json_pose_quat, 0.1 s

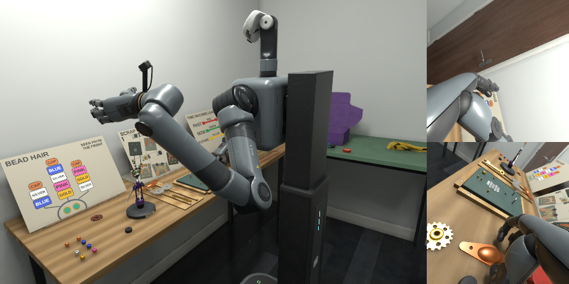R 456 -230 814, -1 -1 -100, 21 98 -1, 25, tips 17 18 108, 27 75 109, 6 44 75, -13 40 67. L 283 492 1298, 88 -46 9, -47 -82 33, 96, tips 17 13 122, 29 -106 123, 6 -107 125, -18 -107 121. Base. Camera -427 908 1378, 61 -74 -28, -78 -63 -4
{"right": {"position": [0.456, -0.230, 0.814], "rotation": [0.003, -0.103, -0.995, 0.006], "gripper": 0.025, "thumb": [0.017, 0.018, 0.108], "index": [0.027, 0.075, 0.109], "middle": [0.006, 0.044, 0.075], "ring": [-0.013, 0.040, 0.067]}, "left": {"position": [0.283, 0.492, 1.298], "rotation": [0.295, 0.672, -0.049, 0.678], "gripper": 0.096, "thumb": [0.017, 0.013, 0.122], "index": [0.029, -0.106, 0.123], "middle": [0.006, -0.107, 0.125], "ring": [-0.018, -0.107, 0.121]}, "base": [0.000, 0.000, 0.000]}

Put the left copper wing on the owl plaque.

{"right": {"position": [0.456, -0.230, 0.809]}}
